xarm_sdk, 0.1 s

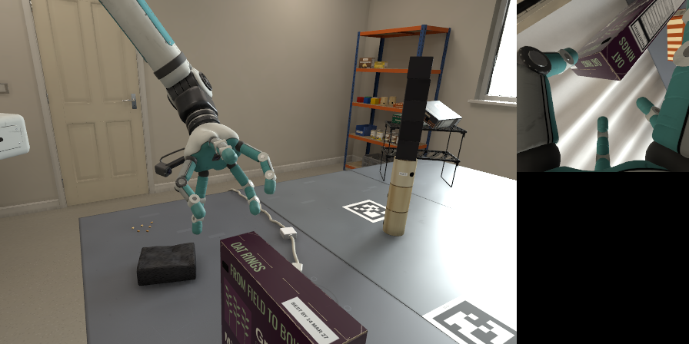R 614 178 401, 56 -54 -64, 69 72 0, 103, tips 0 -60 147, 112 -37 129, 35 48 147, -35 48 147, -112 -37 129. Camera 773 -269 607, -25 92 -31, 96 27 2
arm.set_servo_cartesian([613.6, 177.9, 400.7, -179.8, 50.6, 136.3])
arm.set_gripper_position(553)
arm.move_thumb(0.0, -59.6, 146.7)
arm.move_index(112.2, -36.5, 128.9)
arm.move_middle(35.1, 47.9, 146.9)
arm.move_ring(-34.9, 47.9, 146.9)
arm.move_little(-112.2, -36.5, 128.9)

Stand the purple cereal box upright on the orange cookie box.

arm.set_servo_cartesian([616.1, 174.9, 395.2, -179.9, 50.6, 136.2])
arm.set_gripper_position(555)
arm.move_thumb(0.0, -60.0, 146.7)
arm.move_index(112.5, -36.4, 129.7)
arm.move_middle(35.2, 48.8, 146.9)
arm.move_ring(-35.2, 48.2, 146.9)
arm.move_little(-112.4, -36.4, 129.7)
